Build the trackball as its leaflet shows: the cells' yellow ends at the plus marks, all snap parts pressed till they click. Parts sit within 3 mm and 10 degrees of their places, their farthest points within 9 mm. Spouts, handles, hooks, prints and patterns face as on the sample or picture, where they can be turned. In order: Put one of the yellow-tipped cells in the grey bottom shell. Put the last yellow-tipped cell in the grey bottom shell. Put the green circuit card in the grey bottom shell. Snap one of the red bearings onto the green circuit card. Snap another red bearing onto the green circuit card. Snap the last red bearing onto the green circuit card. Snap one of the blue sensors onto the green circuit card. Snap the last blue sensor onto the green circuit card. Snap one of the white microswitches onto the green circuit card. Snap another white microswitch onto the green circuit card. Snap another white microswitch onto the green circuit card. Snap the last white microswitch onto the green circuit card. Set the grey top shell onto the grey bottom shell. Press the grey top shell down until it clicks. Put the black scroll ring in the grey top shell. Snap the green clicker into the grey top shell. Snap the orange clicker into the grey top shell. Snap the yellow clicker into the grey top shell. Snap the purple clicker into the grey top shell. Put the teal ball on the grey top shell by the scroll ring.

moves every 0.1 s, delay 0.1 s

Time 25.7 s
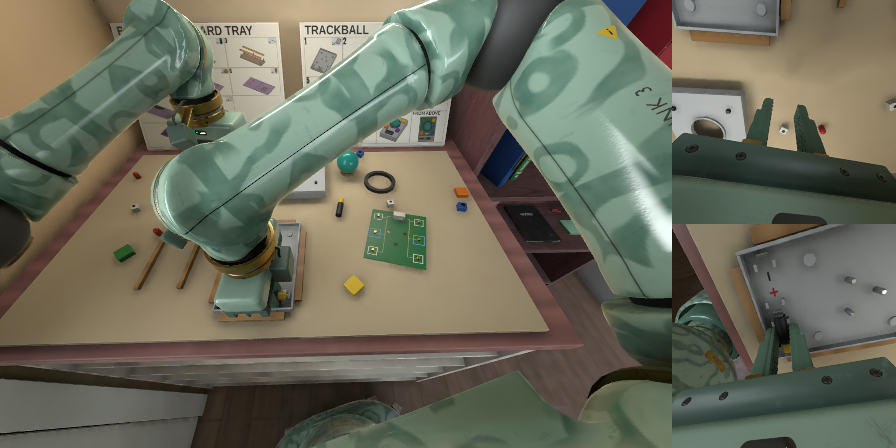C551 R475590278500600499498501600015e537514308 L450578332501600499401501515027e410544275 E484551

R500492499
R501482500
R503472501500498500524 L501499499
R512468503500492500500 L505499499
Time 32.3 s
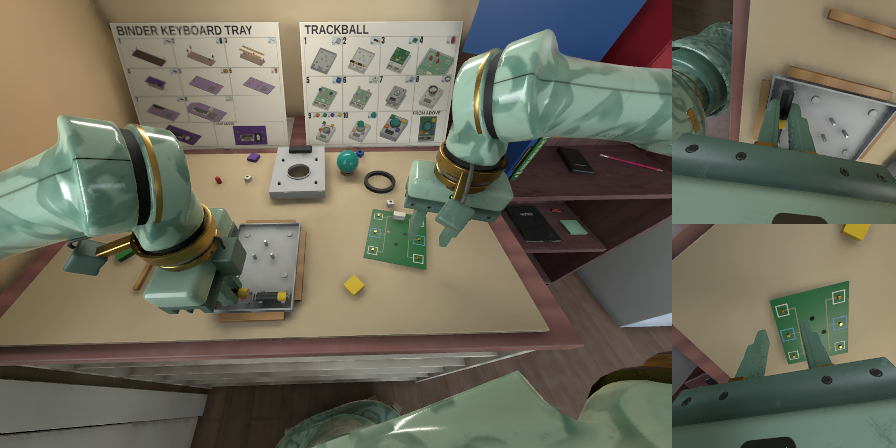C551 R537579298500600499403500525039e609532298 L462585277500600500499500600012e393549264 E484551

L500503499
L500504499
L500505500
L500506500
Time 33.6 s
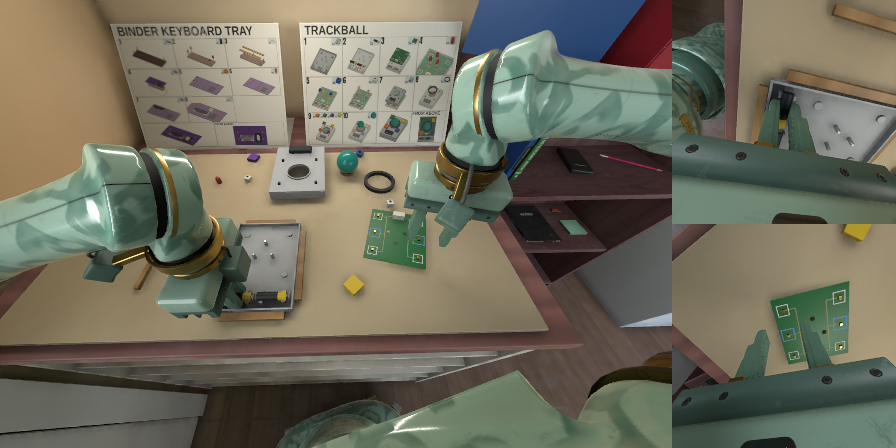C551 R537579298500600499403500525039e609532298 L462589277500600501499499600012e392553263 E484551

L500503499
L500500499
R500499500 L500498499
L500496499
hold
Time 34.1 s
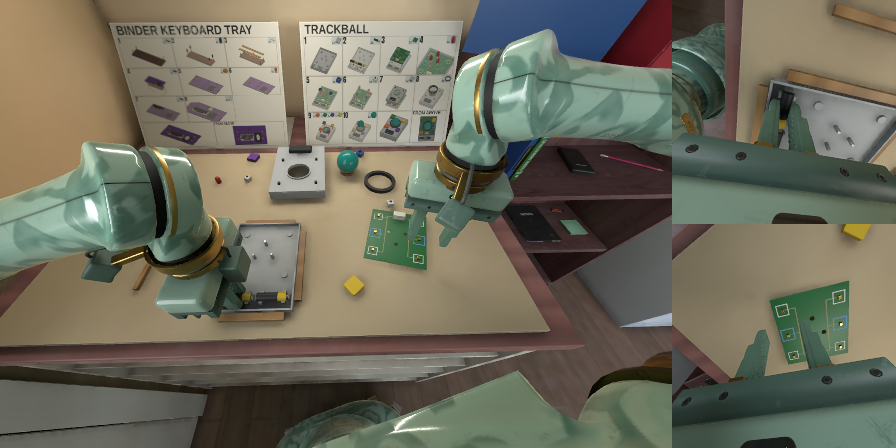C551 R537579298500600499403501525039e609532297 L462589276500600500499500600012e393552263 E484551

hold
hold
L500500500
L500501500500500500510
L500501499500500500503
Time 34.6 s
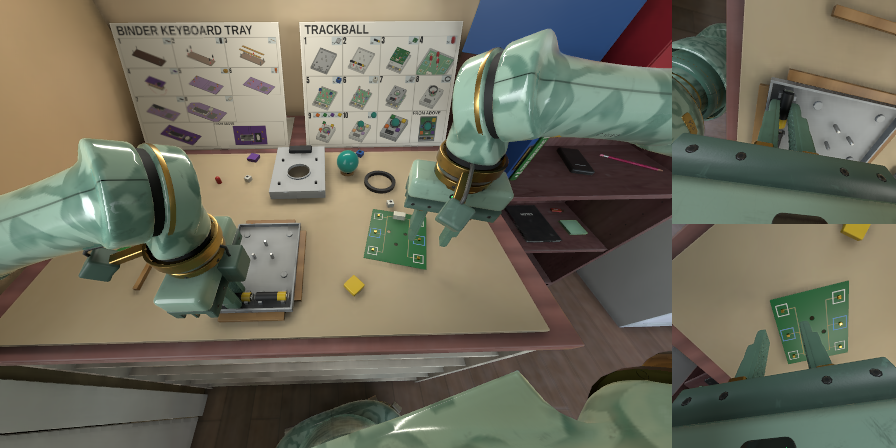C551 R537579298500600499403500525039e609532297 L462589277500600500499500600012e393552263 E484551

L500500499
hold
hold
hold
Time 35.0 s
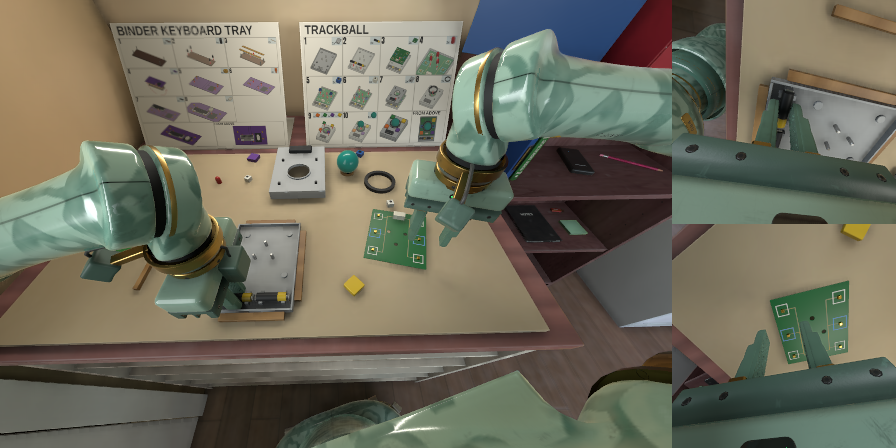C551 R537579298500600499403501525039e609532297 L462589277500600500499500600015e392552263 E484551

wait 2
R499499504 L500496499
R498499510 L500491500
R494500523 L497483502500501500500
R491501536 L491476506500502500510
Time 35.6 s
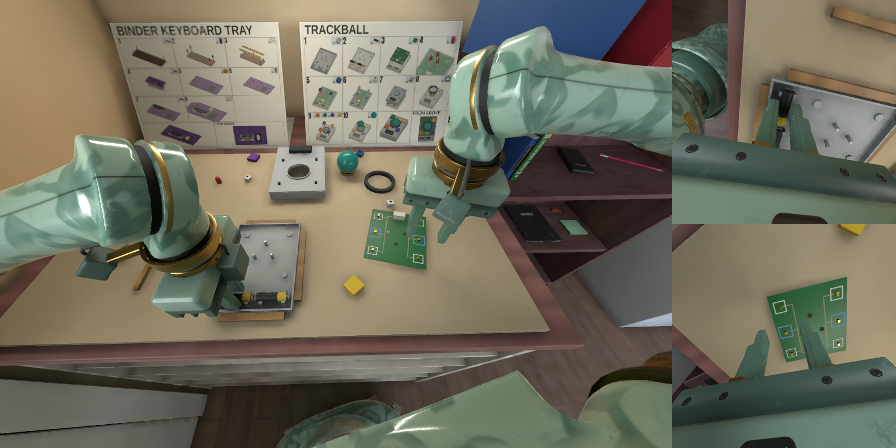C551 R536579301500600499403501525039e607533299 L462586277500600500499500600015e392548263 E484551

R490503539 L479478514500503500500
R491505536 L468485522500505500500e481489483
R494506524 L460492526500506499500e479493478
R497505511 L456497529500507500500
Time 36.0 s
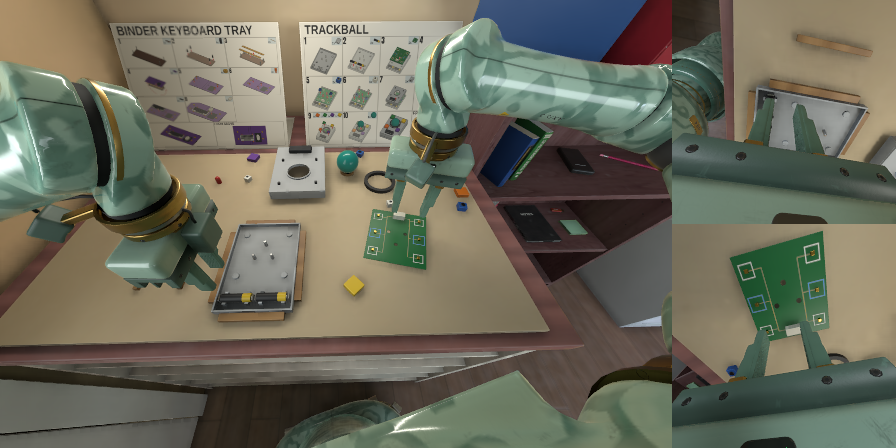C551 R533581317501600498403501525039e602535303 L451578284500600500505500600025e384543256 E484551

R499502503 L456499529501507500500e485503482
L456500529501507500500e488502485
L455501530501506500500
L456501529501506501500
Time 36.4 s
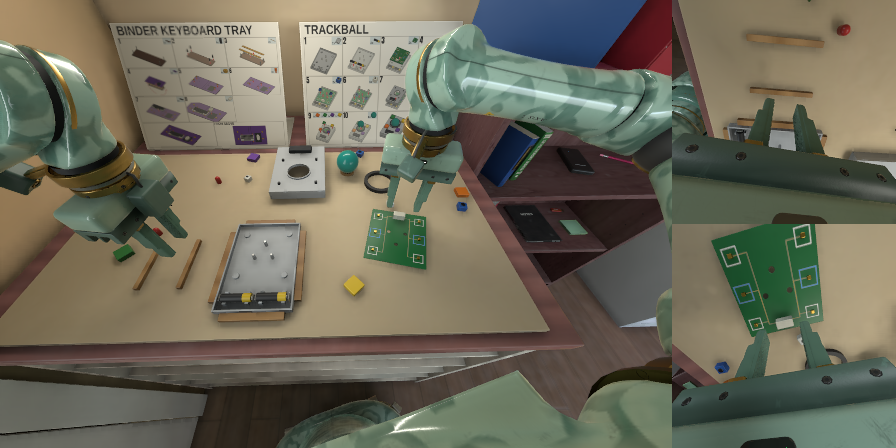C551 R532582319500600499403501525039e602536303 L431578298501600500516500599025e379544250 E484551

L461504526501506501500e498503496
L468506521501505501500
L480506513501503501500
L492506506
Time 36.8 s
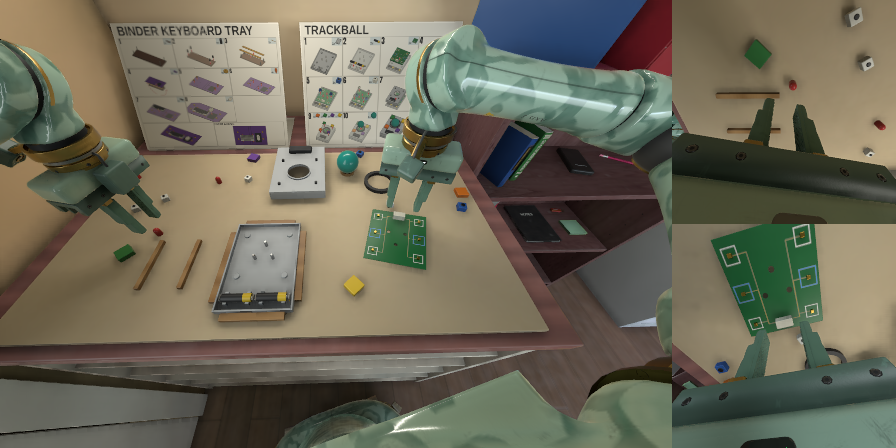C551 R532582319500600499403501525039e602536303 L415580308501600500523500597025e379547249 E484551

hold
hold
L500499499500500500500
hold
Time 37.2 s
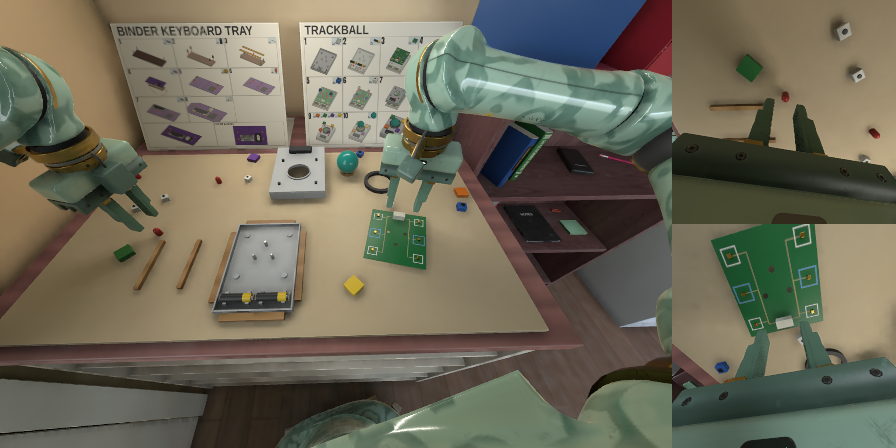C551 R532582319500600499403501525039e602536303 L414581309500600500524500597025e379547249 E484551

L500500500
hold
R500501499
R500503499
R500508499
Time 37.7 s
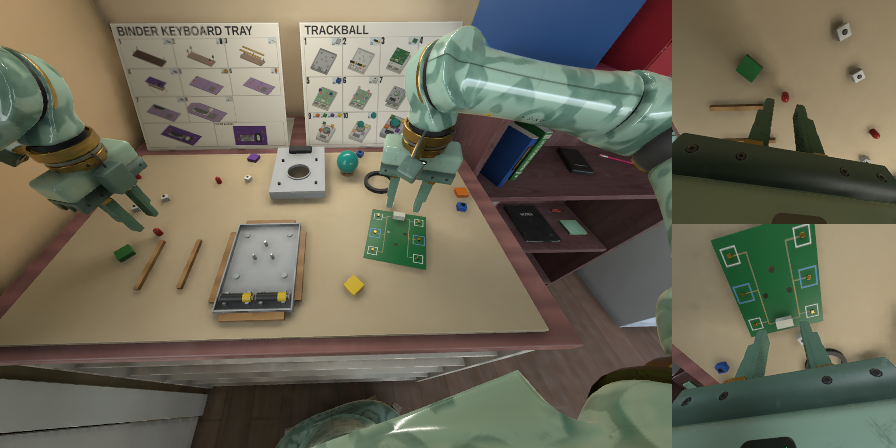C551 R532583319500600499403501525039e602537303 L414581309500600500524500597025e379547249 E484551

R500512499499501500500
R500514499
R500514499
R500510499
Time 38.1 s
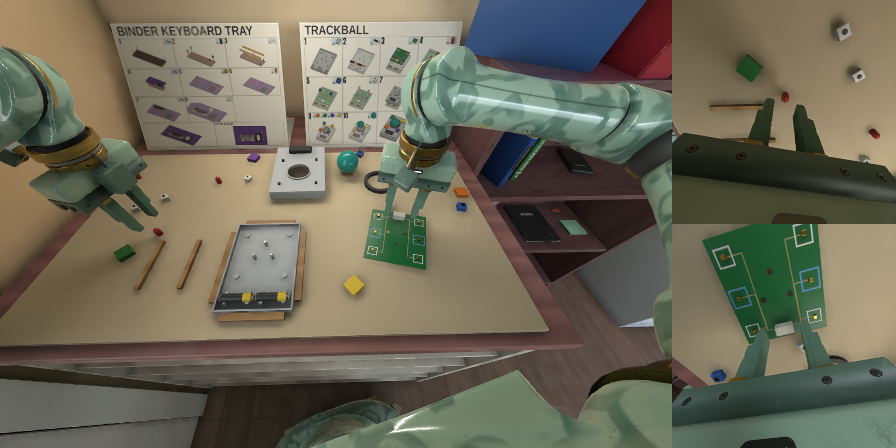C551 R532588319501600498403501526039e602540303 L414581309500600500524500597025e379547249 E484551

R500505499
hold
hold
R500499500500500500461
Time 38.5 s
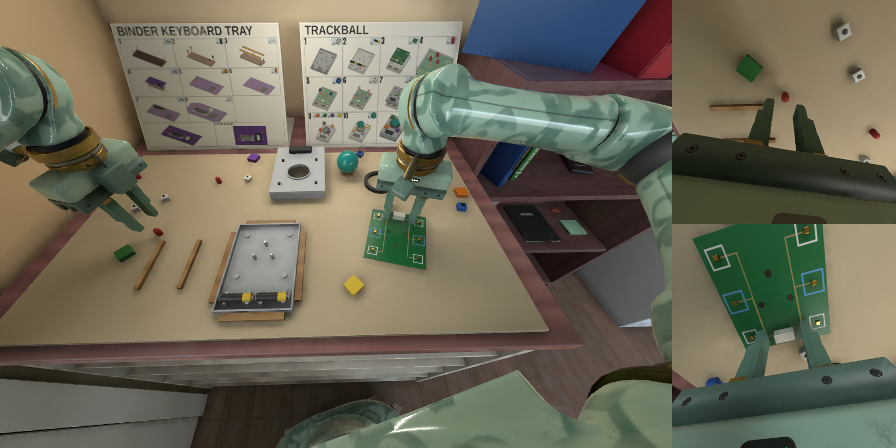C551 R532591319500600498403501526039e602541303 L414581309500600500524500597025e379547249 E484551

hold
hold
hold
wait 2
R500496499
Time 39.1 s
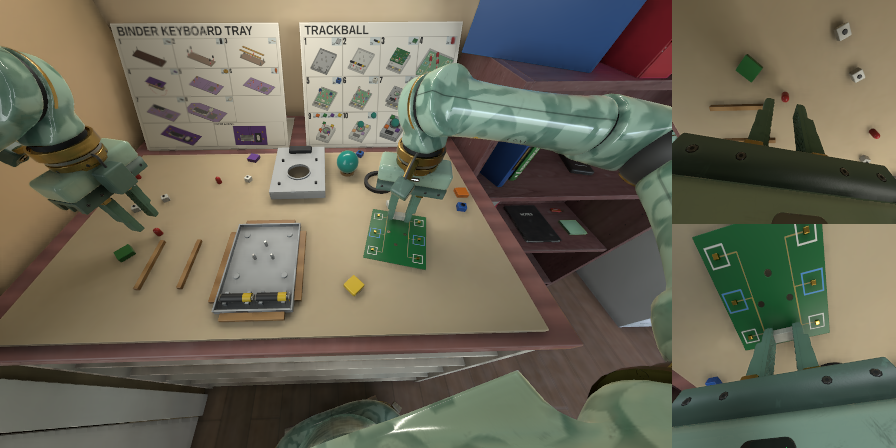C551 R532590319501600498403501526022e602541303 L414581309500600500524500597025e379547249 E484551

R500491499
R498483498501503500500
R494478496501508500500
R488481493500516500500
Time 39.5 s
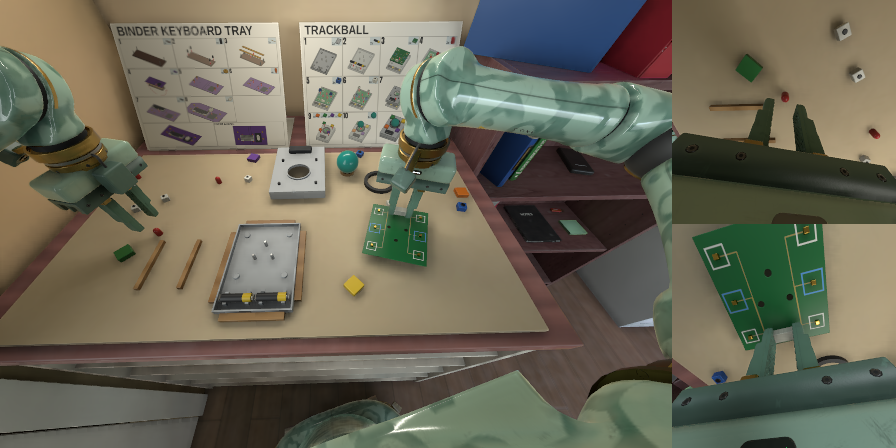C551 R531584318500600499405501531022e601537304 L414581309500600500524500597025e379547249 E484551

R483488491499522500500
R480495489499525500500
R479498489500527501500
R479499489501527501500
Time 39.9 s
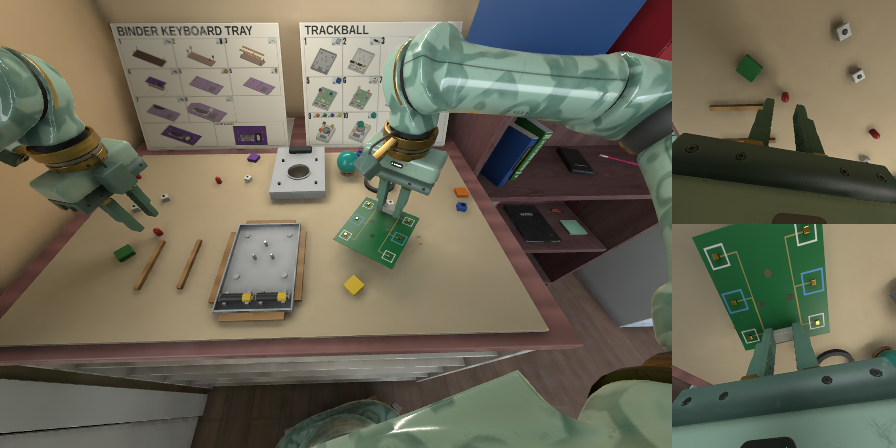C551 R522581314500600499423501564022e594531307 L414581309500600500524500597025e379547249 E484551

R480499489500527500500
R479499489500527500500
R479499489500527501500
R479499488500527501500
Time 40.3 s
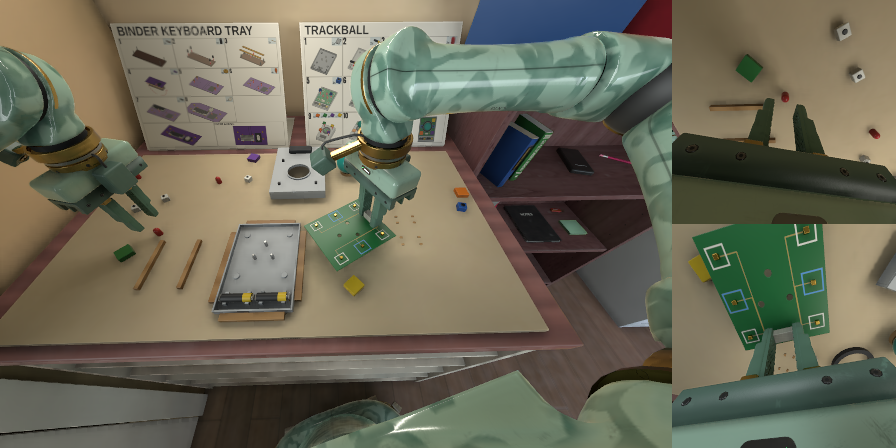C551 R512581309500600500460500592022e585525310 L414581309500600500524500597025e379547249 E484551

R480500488500527500500
R479499489500527500500
R479499489500527500500
R480499489499527500500
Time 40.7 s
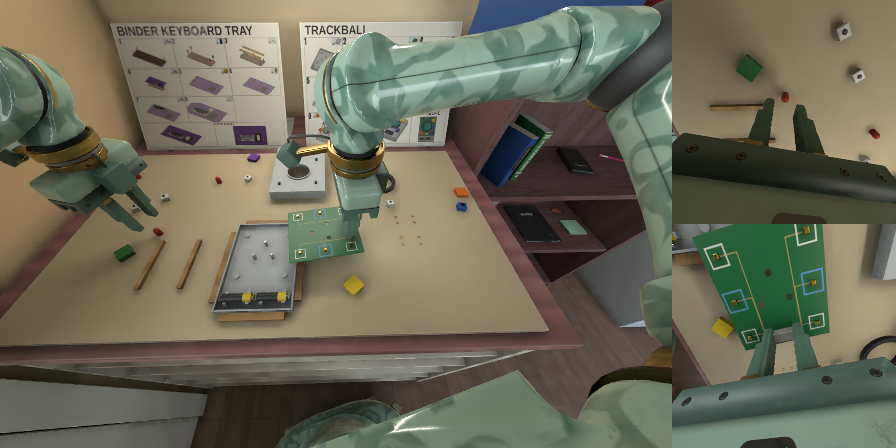C551 R502581304500600500501500600022e575518311 L414581309500600500524500597025e379547249 E484551

R479499489500527501500
R479499488500527501500
R480499488500527500500
R479499489500527500500
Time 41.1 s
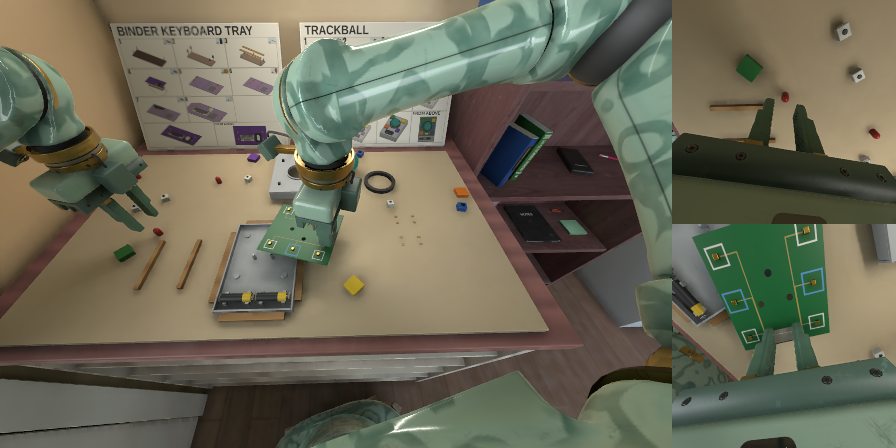C551 R493581299501600500542500591022e564512310 L414581309500600500524500597025e379547249 E484551

R479500489500527500500e477490497
R479499489500527501500
R480499489500527501500
R480499488500527500500
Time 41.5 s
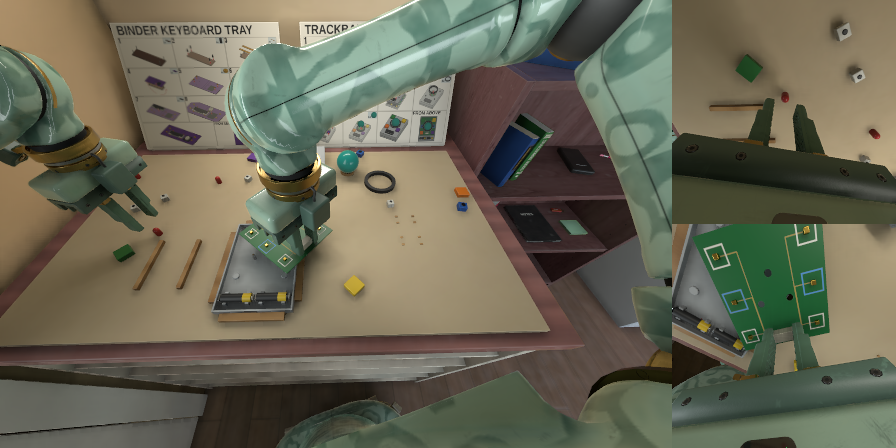C551 R485581295500600500572500570022e553506308 L414581309500600500524500597025e379547249 E484551

R479499488499527500500
R479500489499527501500
R480500489500526501500
R480500489500526500500
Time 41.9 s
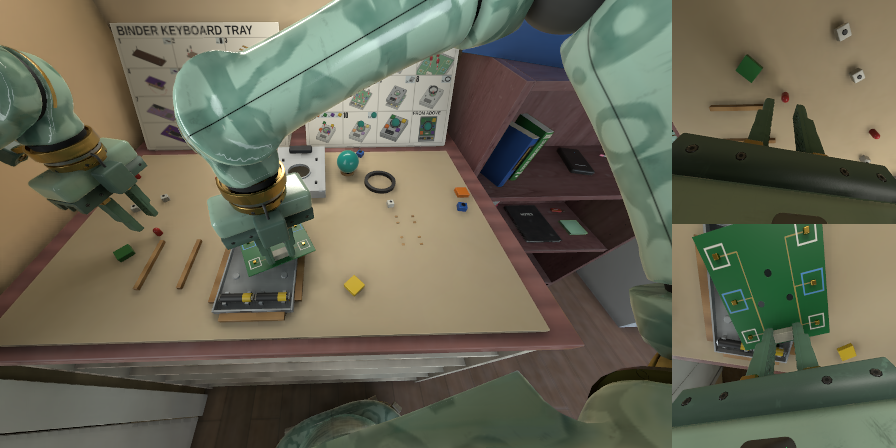C551 R475581290500600499594500535022e542501303 L414581309500600500524500597025e379547249 E484551

R480502489500525500500
R484505491500521500500
R489506494500515500500
R495504497500507501500
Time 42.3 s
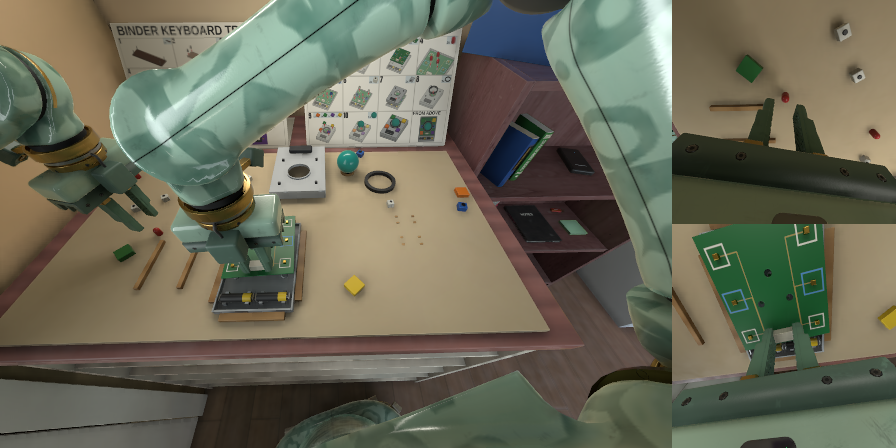C551 R468583286501600499600499504022e533498299 L414581309500600500524500597025e379547249 E484551

R499502499500502501500
R500501499
hold
hold
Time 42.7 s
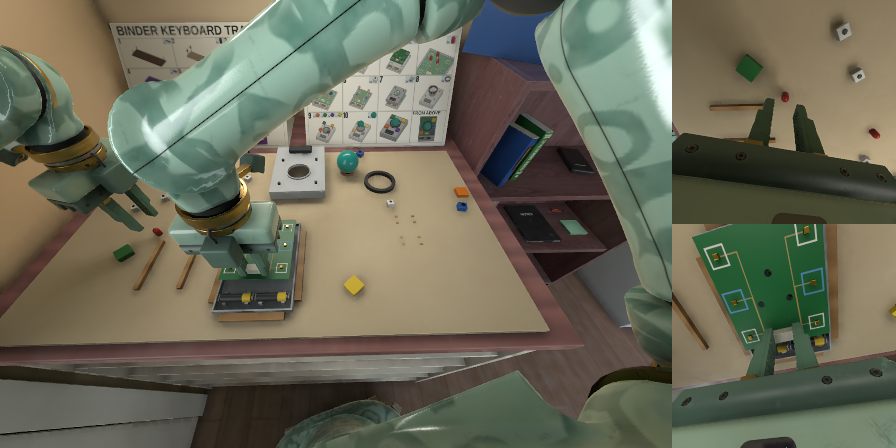C551 R468584286500600498600500502022e533499299 L414581309500600500524500597025e379547249 E484551

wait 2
R501500499501500499500
R501501499
R501503499501500499500
R501504500501500499500
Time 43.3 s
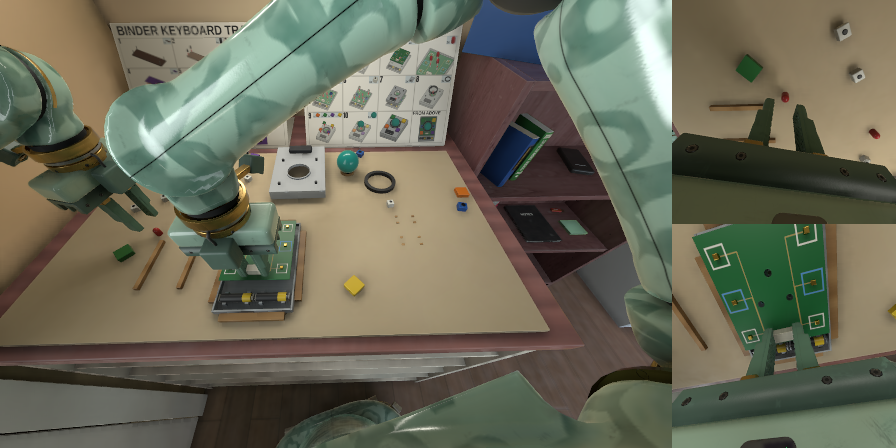C551 R468584286501600499600499502022e532498298 L414581309500600500524500597025e379547249 E484551

R500505500
R500505499
R501506499
R501506500
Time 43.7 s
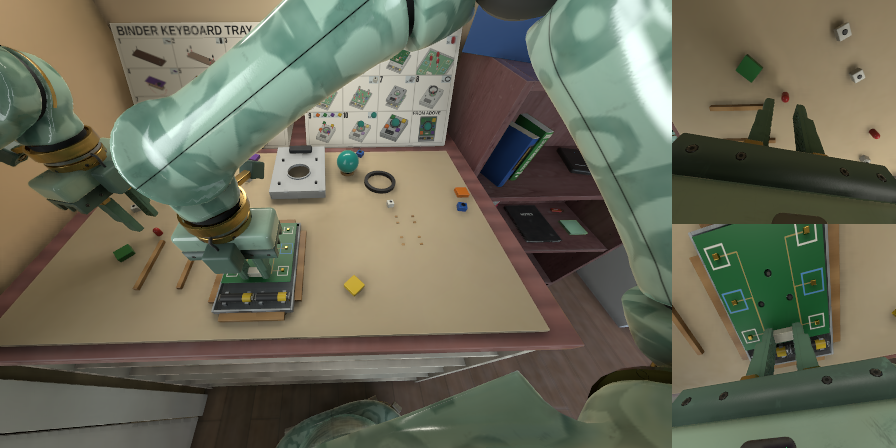C551 R468587286502600500600498502022e531500298 L414581309500600500524500597025e379547249 E484551

R500505500
hold
R500501499
hold
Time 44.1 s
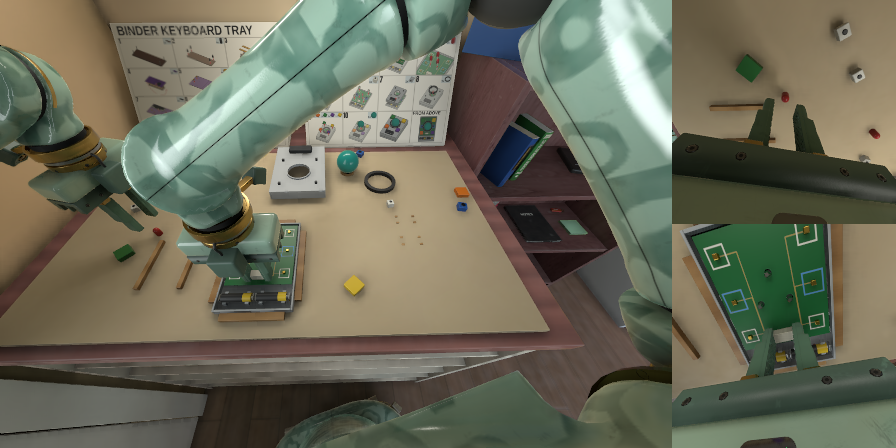C551 R468589286502600500600498502022e530500299 L414581309500600500524500597025e379547249 E484551

hold
hold
L500501500
L500503500
R500500500500500500500 L500508501
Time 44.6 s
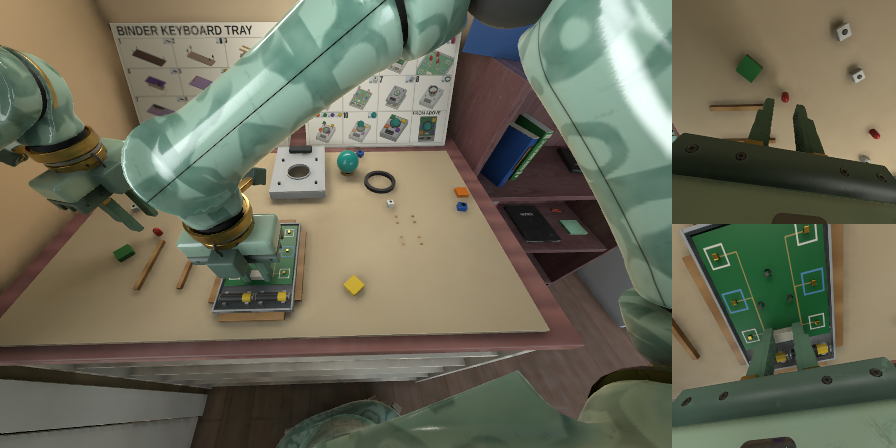C551 R468589286502600501600498502022e530500299 L414582309500600500524500597025e379548249 E484551

L500513501500501501500
L500515500
L501515500
L500510500
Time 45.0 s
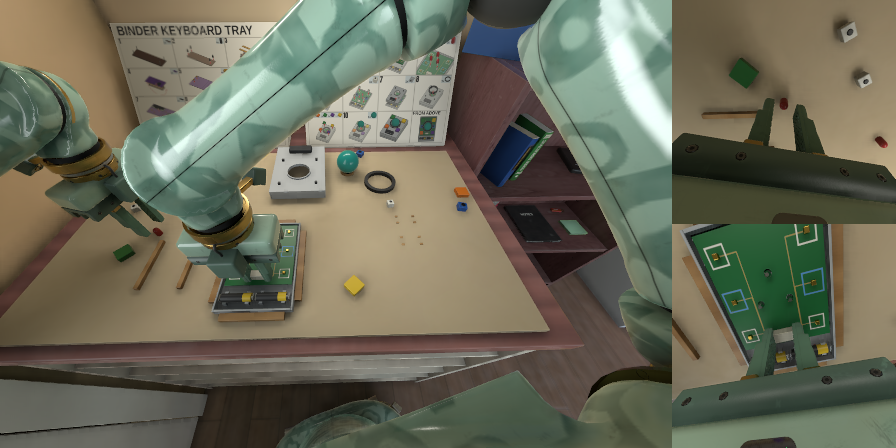C551 R468589286502600501600498502022e530500299 L414588310500600500525500597025e380552249 E484551

L500505500
hold
hold
R500499499500500500512 L500499499500500500475
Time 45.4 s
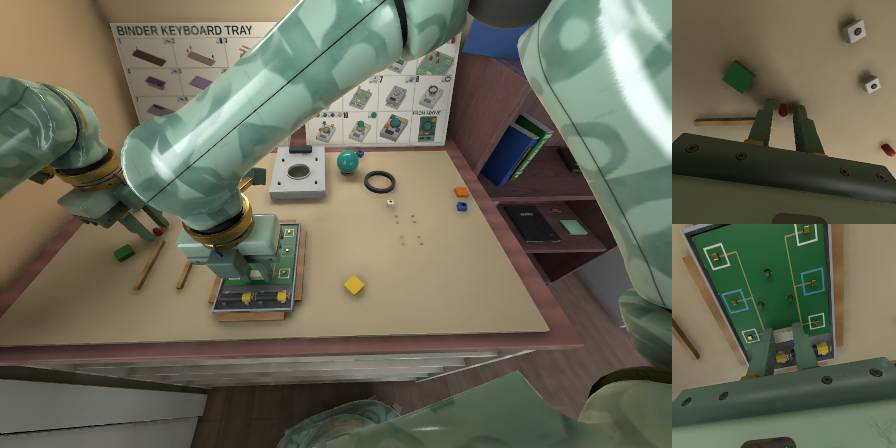C551 R468589286502600501600498502022e530500299 L414590310500600500525500597025e380553248 E484551

hold
hold
R501500500
hold
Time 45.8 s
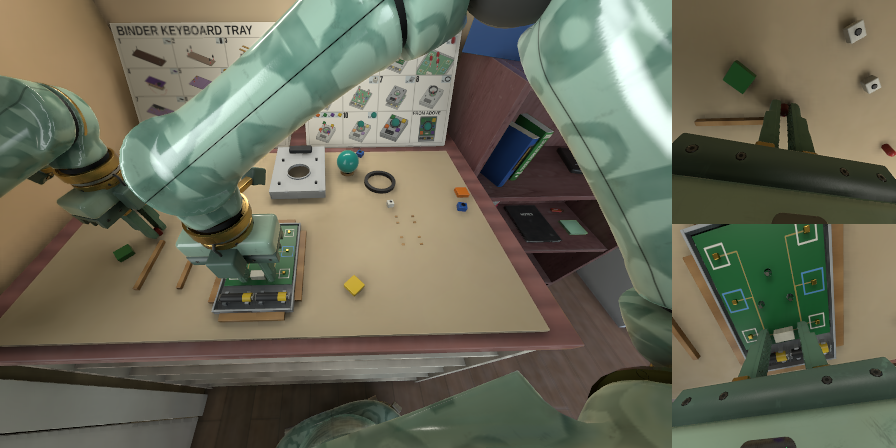C551 R468589286502600501600498502034e530500298 L414590310500600500525500597010e380553248 E484551

hold
hold
R500496499 L501496500
R500492499 L502491499
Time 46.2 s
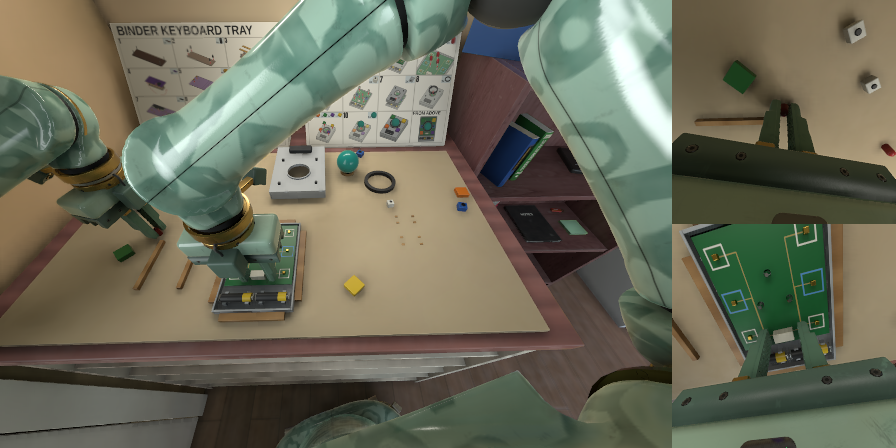C551 R468588286502600501600498502034e530500298 L414589310500600500525500597010e380553248 E484551

R501482499 L507484497500499500500
R504473500 L515478495500497500500
R514469501 L530481491500495500500
R525471501 L543488488500494500500
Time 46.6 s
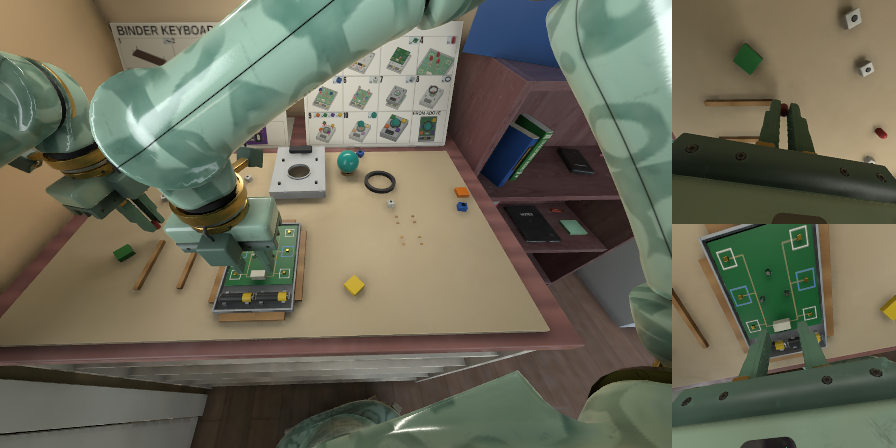C551 R471578286502600501600498502034e536494297 L422582308499600500520500598010e380546251 E484551

R539480503499500500500 L549495486500493500500
R548490504499500501500 L552498485499493499500e516493519
R553497504 L553500485499492499500e519494521
R553500504 L552500484500492500500e521492522
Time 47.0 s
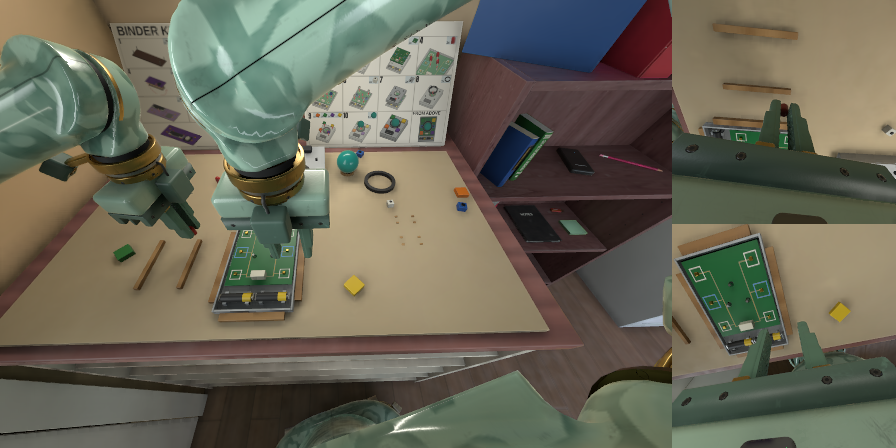C551 R490572288500600500600500502034e556490298 L444581301500600500509500600010e387542259 E484551

R546505504 L549502485500493500500e523493522
R536509503499501500500 L545504487500493499500e524496520
R521513501 L532506491500495499500
R509514500 L518506494
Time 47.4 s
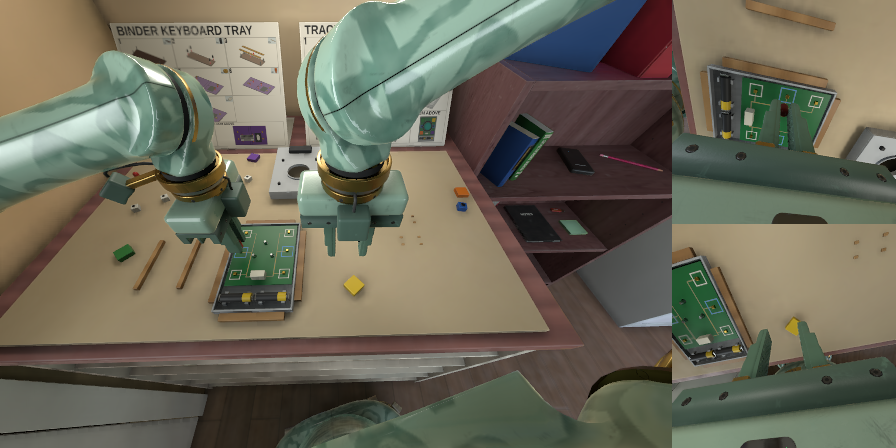C551 R505577289499600499600501501034e571493299 L463583295500600500499500600010e396540267 E484551

R502509499 L507505497500499500500
R500504499 L502502499
hold
hold
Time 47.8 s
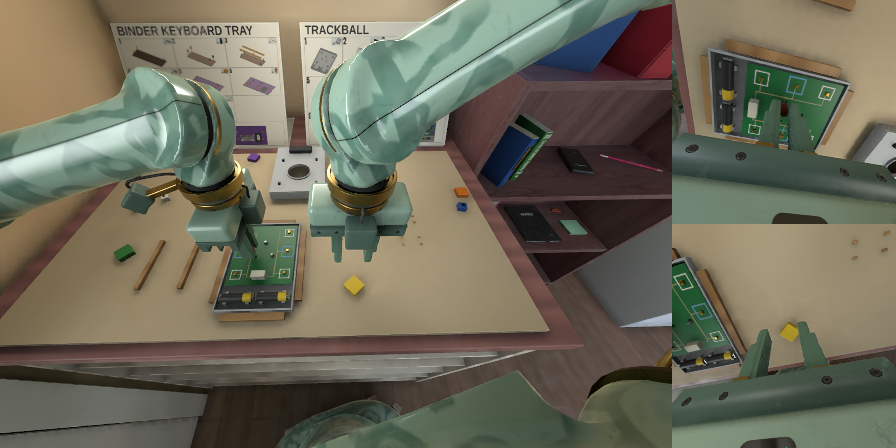C551 R506579289500600499600500501034e571494300 L464584295500600501499499600010e398540268 E484551

R500499500
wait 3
L500501500
L500502500500500499500
L501503500
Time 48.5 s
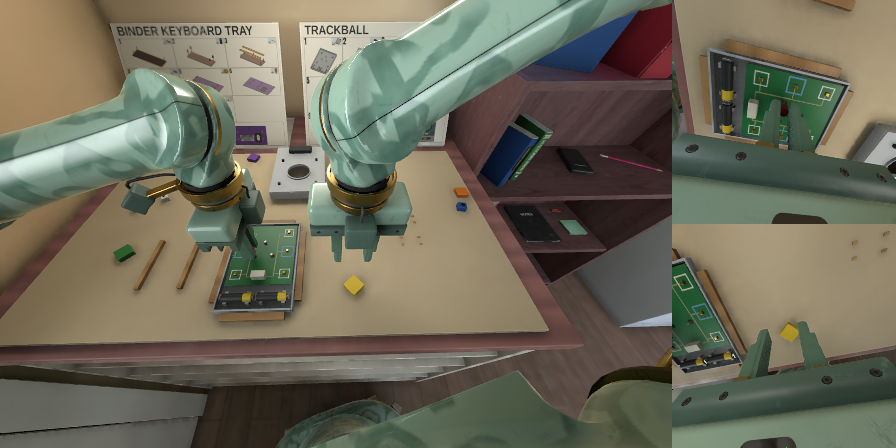C551 R506579289500600499600500501034e571494300 L464584295500600500499500600010e397541268 E484551

L500504499
L500505499
L500505500
L500505500
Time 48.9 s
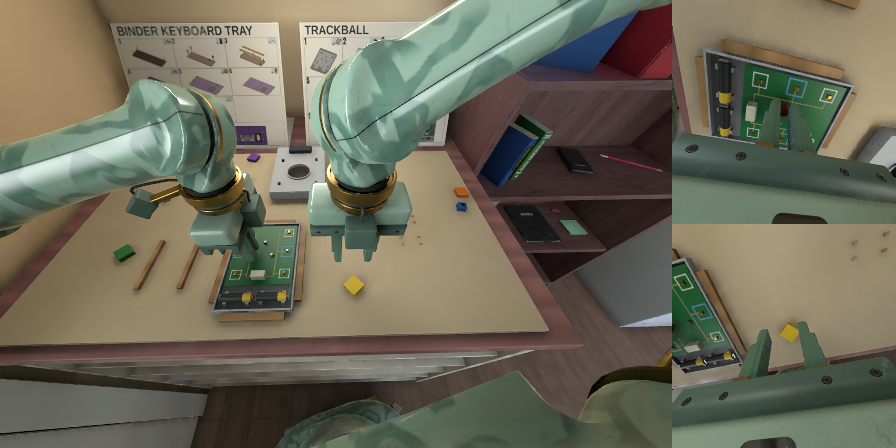C551 R506579290500600499600500501034e571494300 L464587295501600500499500600010e397543268 E484551

L501505499
L501505499
L500508499
L500511499499500500500
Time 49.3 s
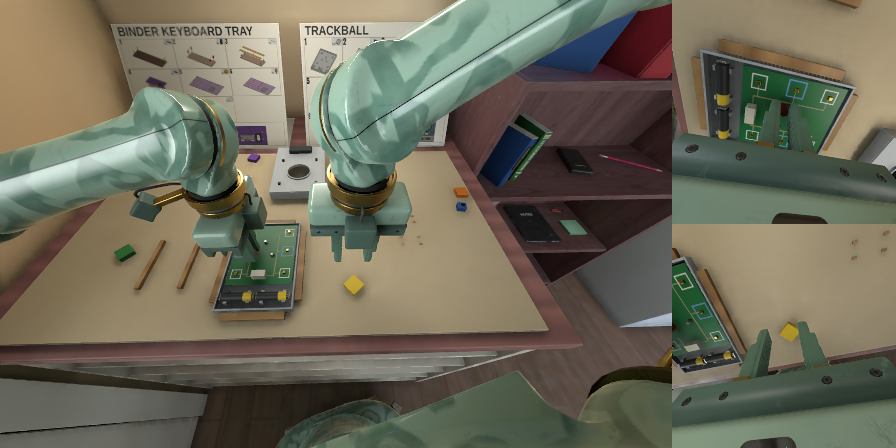C551 R506579290500600499600500501034e571494300 L464587296501600501499499600010e397544268 E484551

L500513499
hold
hold
hold
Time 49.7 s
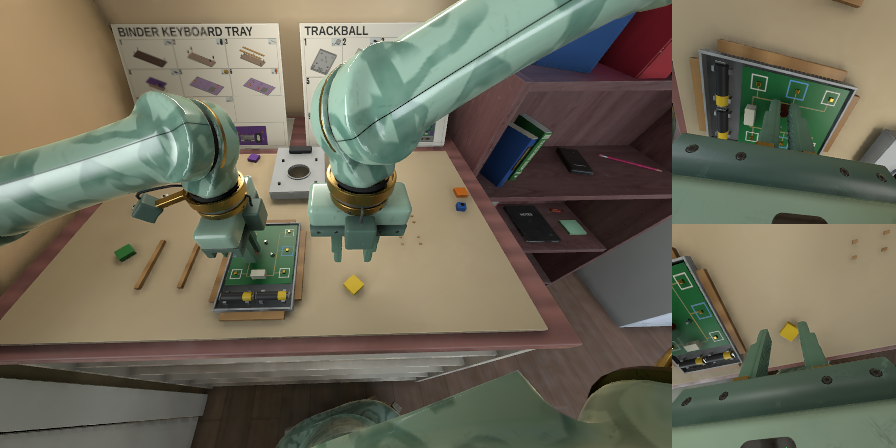C551 R506579290500600499600500501034e571494300 L464588296501600501499499600010e397544268 E484551

L500505499
L500501499
L500498499
L501496499
L501495500
